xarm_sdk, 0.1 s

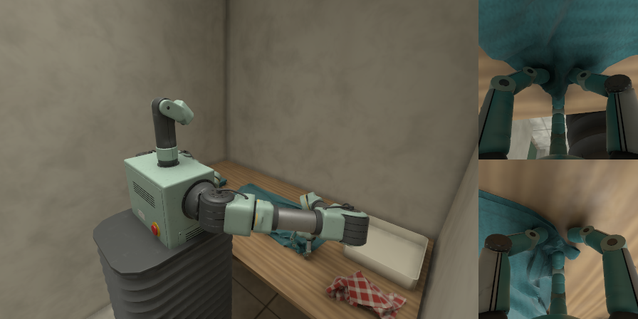R 466 -291 815, 0 0 -100, -97 24 0, 30, tips 0 -24 145, 19 11 145, -20 11 145. L 319 147 815, 1 0 -100, 35 -94 0, 28, tips 0 24 145, 19 -11 145, -18 -11 145. Base. Camera -298 -625 1531, 67 65 -36, 70 -72 2
right.set_servo_cartesian([466.4, -291.5, 814.7, -179.8, 0.3, -103.9])
right.set_gripper_position(179)
right.move_thumb(0.0, -23.9, 145.4)
right.move_index(19.4, 10.8, 145.2)
right.move_middle(-19.7, 11.4, 144.9)
left.set_servo_cartesian([318.6, 147.4, 814.8, 179.8, -0.3, 20.5])
left.set_gripper_position(169)
left.move_thumb(0.0, 23.6, 145.3)
left.move_index(18.7, -11.0, 144.8)
left.move_middle(-18.5, -10.6, 144.7)
base.move(0.0, 0.0, 0.0)

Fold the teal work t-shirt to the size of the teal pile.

right.set_servo_cartesian([466.1, -291.8, 811.0, -180.1, 0.1, -103.9])
right.set_gripper_position(0)
right.move_thumb(0.0, -4.8, 136.6)
right.move_index(-3.6, -1.9, 131.4)
right.move_middle(3.5, -2.0, 131.5)
left.set_servo_cartesian([318.8, 147.7, 812.5, 180.1, -0.2, 20.5])
left.set_gripper_position(0)
left.move_thumb(0.0, 9.2, 139.6)
left.move_index(0.7, -0.7, 136.1)
left.move_middle(-1.6, -0.9, 136.0)
base.move(0.1, 0.0, 0.0)
